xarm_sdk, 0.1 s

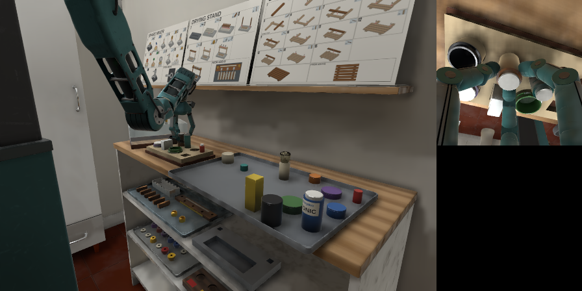R 508 168 69, 2 1 -100, -42 -91 -1, 25, tips 0 -22 151, 19 11 152, -16 9 152. Camera -217 -525 287, 79 55 -25, 57 -82 -1
arm.set_servo_cartesian([507.8, 167.5, 68.6, -179.2, -0.6, -24.8])
arm.set_gripper_position(143)
arm.move_thumb(0.0, -22.0, 151.2)
arm.move_index(18.9, 10.9, 151.5)
arm.move_middle(-15.9, 9.2, 151.7)

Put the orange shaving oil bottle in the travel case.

arm.set_servo_cartesian([508.0, 167.6, 68.0, -179.2, -0.7, -24.7])
arm.set_gripper_position(60)
arm.move_thumb(0.0, -20.1, 150.2)
arm.move_index(15.9, 8.4, 150.0)
arm.move_middle(-13.0, 7.2, 150.2)
